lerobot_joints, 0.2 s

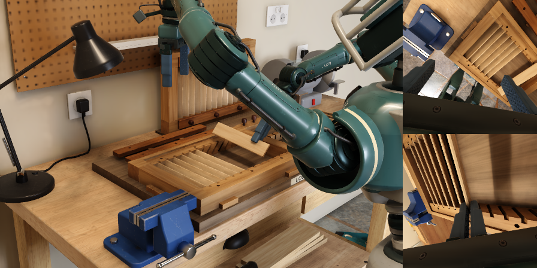R joints 114 31 -109 115 -68 38 -103, 393 38 122, 6 62 -78, -1 -78 -62, 5. L joints 152 46 -125 81 127 -109 59, 420 318 347, 0 0 -100, 50 -87 0, 110. Torso joints 353. Base. Camera -411 1038 621, 67 -65 -36, -69 -72 2
{"right_j1.pos": 113.7, "right_j2.pos": 31.4, "right_j3.pos": -109.3, "right_j4.pos": 115.3, "right_j5.pos": -68.1, "right_j6.pos": 37.7, "right_j7.pos": -103.4, "right_grip.pos": 4, "left_j1.pos": 151.7, "left_j2.pos": 45.6, "left_j3.pos": -124.9, "left_j4.pos": 81.4, "left_j5.pos": 127.1, "left_j6.pos": -109.4, "left_j7.pos": 59.0, "left_grip.pos": 100, "t1.pos": 352.5, "forward.pos": 0.0, "left.pos": 0.0, "turn_left.pos": 0.0}

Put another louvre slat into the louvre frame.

{"right_j1.pos": 111.9, "right_j2.pos": 27.2, "right_j3.pos": -110.6, "right_j4.pos": 113.6, "right_j5.pos": -72.1, "right_j6.pos": 33.7, "right_j7.pos": -100.3, "right_grip.pos": 0, "left_j1.pos": 151.7, "left_j2.pos": 45.6, "left_j3.pos": -124.9, "left_j4.pos": 81.4, "left_j5.pos": 127.1, "left_j6.pos": -109.4, "left_j7.pos": 59.0, "left_grip.pos": 100, "t1.pos": 352.6, "forward.pos": 0.0, "left.pos": -0.2, "turn_left.pos": 0.0}
